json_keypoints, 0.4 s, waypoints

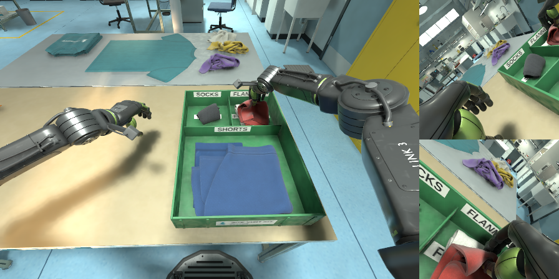R 731 -190 887, 8 -7 -99, 100 1 8, 4, tips 11 39 123, 21 57 125, 4 59 126, -13 53 123, -28 53 109. L 519 224 959, 33 -8 -94, -91 24 -34, 50, tips 15 -15 125, 21 -79 125, 4 -80 126, -13 -80 121, -27 -82 109. Base. Head 0 50. Camera 101 1 1381, 64 0 -77, 0 -100 0
{"right": {"points": [721.3, -182.3, 1005.9, 719.1, -190.5, 885.6, 742.7, -190.3, 887.5], "thumb": [11.0, 39.3, 123.4], "index": [21.4, 56.9, 125.3], "middle": [4.1, 58.9, 126.0], "ring": [-12.7, 53.0, 122.5], "little": [-27.8, 52.9, 109.0]}, "left": {"points": [479.9, 233.8, 1071.6, 487.3, 232.6, 946.9, 550.7, 215.8, 970.2], "thumb": [15.0, -14.8, 124.7], "index": [21.2, -79.3, 125.3], "middle": [3.8, -79.5, 125.5], "ring": [-12.8, -80.2, 121.5], "little": [-27.5, -82.2, 109.4]}, "base": [0.0, 0.0, 0.000], "head": [0.001, 0.872]}

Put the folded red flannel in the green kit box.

{"right": {"points": [742.4, -183.5, 992.9, 742.4, -186.2, 872.5, 762.2, -187.6, 874.2], "thumb": [16.7, 57.8, 116.3], "index": [19.9, 46.9, 121.0], "middle": [4.0, 51.4, 122.3], "ring": [-12.5, 51.5, 121.9], "little": [-27.7, 53.8, 109.0]}, "left": {"points": [479.8, 233.1, 1072.0, 487.9, 231.7, 947.5, 550.6, 215.2, 970.8], "thumb": [15.1, -14.7, 124.7], "index": [21.2, -79.1, 125.3], "middle": [3.9, -79.2, 125.5], "little": [-27.4, -82.3, 109.4]}, "base": [-0.4, 0.8, 0.000], "head": [0.000, 0.872]}
